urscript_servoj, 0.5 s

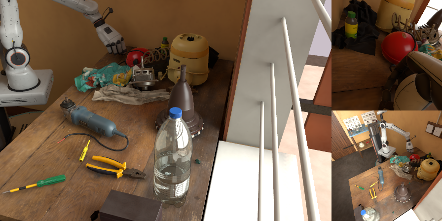R joints -20 0 120 -61 55 96, 600 79 771, 23 15 -96, 55 -83 0, 0, tips 25 55 154, 26 75 157, 9 62 96, -14 59 85, -31 57 77. Torso joints 239. Base. Camera 589 -1586 1511, 14 81 -56, 99 -15 3
servoj([-0.3448, -0.0066, 2.0875, -1.0731, 0.9514, 1.6792])
rq_move(255)
set_thumb([0.025, 0.055, 0.154])
set_index([0.026, 0.075, 0.157])
set_middle([0.009, 0.062, 0.096])
set_ring([-0.014, 0.059, 0.085])
set_little([-0.031, 0.057, 0.077])
set_torso([0.239])
set_base([0.000, 0.000, 0.0000])

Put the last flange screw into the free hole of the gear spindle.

servoj([-0.2446, 0.0031, 2.0087, -0.8294, 0.7965, 1.0108])
set_thumb([0.025, 0.057, 0.154])
set_index([0.026, 0.073, 0.156])
set_middle([0.009, 0.062, 0.097])
set_little([-0.030, 0.057, 0.077])
